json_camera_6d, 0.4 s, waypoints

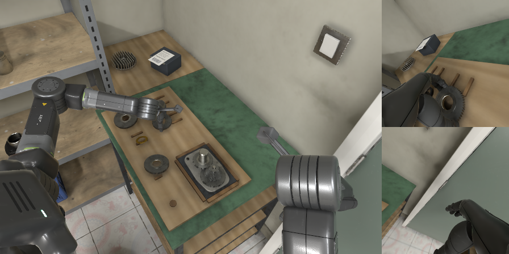R 235 154 527, -2 66 76, 89 -33 31, 96, tips 15 -12 123, 21 106 124, 4 106 125, -13 107 122, -28 104 102. L -121 -28 1091, 5 60 80, 0 80 -60, 72, tips 15 -2 125, 24 -89 126, 6 -89 125, -9 -40 63, -21 -39 58. Base. Camera 842, 2 -65 -76
{"right": {"position": [0.235, 0.154, 0.527], "rotation": [-0.447, -0.681, 0.580, 0.894, -0.326, 0.306], "gripper": 0.096, "thumb": [0.015, -0.012, 0.123], "index": [0.021, 0.106, 0.124], "middle": [0.004, 0.106, 0.125], "ring": [-0.013, 0.107, 0.122], "little": [-0.028, 0.104, 0.102]}, "left": {"position": [-0.121, -0.028, 1.091], "rotation": [0.999, -0.026, -0.037, -0.001, 0.799, -0.601], "gripper": 0.072, "thumb": [0.015, -0.002, 0.125], "index": [0.024, -0.089, 0.126], "middle": [0.006, -0.089, 0.125], "ring": [-0.009, -0.040, 0.063], "little": [-0.021, -0.039, 0.058]}, "base": [0.000, 0.000, 0.000]}

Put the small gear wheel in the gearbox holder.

{"right": {"position": [0.235, 0.154, 0.527], "rotation": [-0.447, -0.682, 0.579, 0.894, -0.326, 0.306], "gripper": 0.096, "thumb": [0.015, -0.012, 0.123], "index": [0.021, 0.106, 0.124], "middle": [0.004, 0.106, 0.125], "ring": [-0.013, 0.107, 0.122], "little": [-0.028, 0.104, 0.102]}, "left": {"position": [-0.116, -0.035, 1.073], "rotation": [0.999, 0.003, -0.048, -0.032, 0.800, -0.599], "gripper": 0.056, "thumb": [0.017, -0.032, 0.122], "index": [0.023, -0.073, 0.124], "middle": [0.006, -0.075, 0.123], "ring": [-0.010, -0.040, 0.059], "little": [-0.020, -0.039, 0.054]}, "base": [0.000, 0.000, 0.000]}
